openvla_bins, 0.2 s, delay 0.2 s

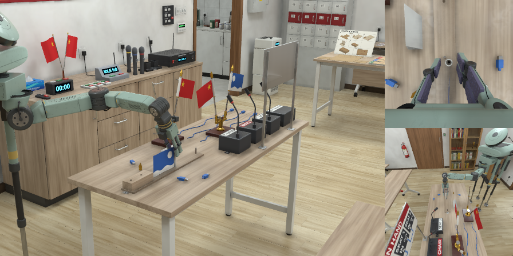R -83 99 2143, 23 76 61, 82 19 -54, 36. Base. Camera 1625, 1 -95 -31

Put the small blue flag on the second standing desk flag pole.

129 132 131 128 128 128 77 128 128 128
